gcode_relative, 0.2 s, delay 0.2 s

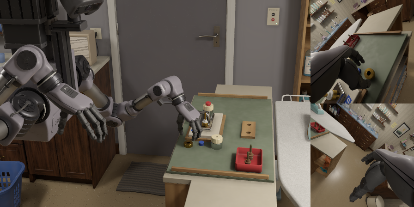R 305 -370 416, 0 0 -100, 100 0 0, 96, tips 15 -12 123, 26 105 124, 5 106 125, -16 106 122, -40 102 103. L 477 319 64, 0 0 -100, -86 51 0, 54, tips 15 -12 124, 24 -81 125, 5 -81 125, -11 -40 66, -27 -38 59. Base. Camera 728 -1313 927, -21 89 -40, 98 21 -4

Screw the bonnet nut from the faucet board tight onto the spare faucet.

T2 G91 G1 X-1.5 Y-0.9 Z-16.3 A0.0 B0.0 C0.0 S46.2
T2 M100 (thumb) -0.1 -5.2 0.0
T2 M100 (index) -0.2 5.3 0.1
T2 M100 (middle) 0.0 3.6 0.0
